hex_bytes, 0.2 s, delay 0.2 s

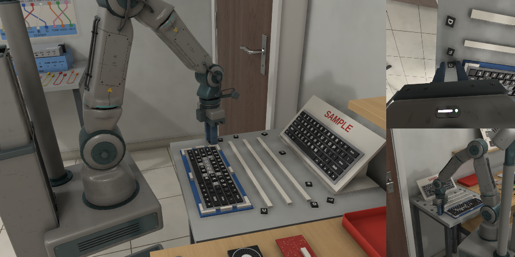R 37 504 947, 0 100 0, 41 0 -91, 26. Base. Camera 518, -2 44 90, 100 5 0

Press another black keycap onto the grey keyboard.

7FC8017FE7FF80080EE43800800800
